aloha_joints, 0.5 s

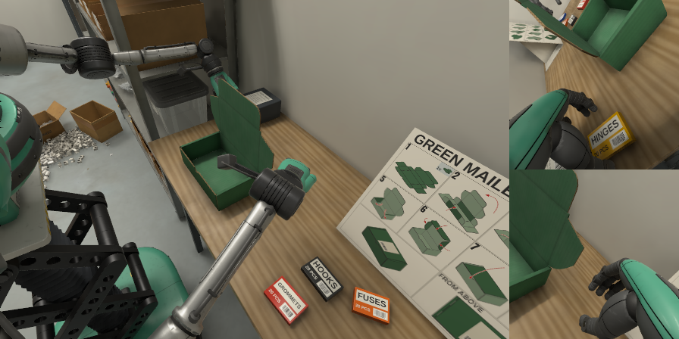R joints 14 52 -7 109 69 -57 -5, 507 -259 934, 10 24 -97, 89 42 19, 38, tips 15 21 124, 21 73 125, 4 73 125, -13 73 122, -27 75 110. L joints 62 25 -46 45 86 -76 -96, 619 191 856, 21 -1 -98, 10 99 2, 77, tips 15 -1 124, 24 -92 126, 6 -93 125, -10 -40 66, -22 -39 60. Torso joints 289. Base. Camera 241 -541 1394, 39 58 -72, 83 -56 1
[1.090, 0.439, -0.801, 0.791, 1.509, -1.333, -1.672, 0.80, 0.015, -0.001, 0.124, 0.024, -0.092, 0.126, 0.006, -0.093, 0.125, -0.010, -0.040, 0.066, -0.022, -0.039, 0.060, 0.239, 0.913, -0.131, 1.902, 1.207, -0.998, -0.088, 0.39, 0.015, 0.021, 0.124, 0.021, 0.073, 0.125, 0.004, 0.073, 0.125, -0.013, 0.073, 0.122, -0.027, 0.075, 0.110, 0.289, 0.000, 0.000, 0.000]

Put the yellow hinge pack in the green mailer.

[1.090, 0.360, -0.796, 0.609, 1.503, -1.291, -1.793, 0.80, 0.015, 0.000, 0.124, 0.024, -0.093, 0.126, 0.006, -0.093, 0.125, -0.010, -0.040, 0.067, -0.021, -0.039, 0.059, 0.239, 0.913, -0.130, 1.902, 1.208, -0.998, -0.089, 0.39, 0.015, 0.020, 0.124, 0.021, 0.073, 0.125, 0.004, 0.073, 0.125, -0.013, 0.073, 0.122, -0.027, 0.075, 0.110, 0.289, 0.000, 0.000, 0.000]
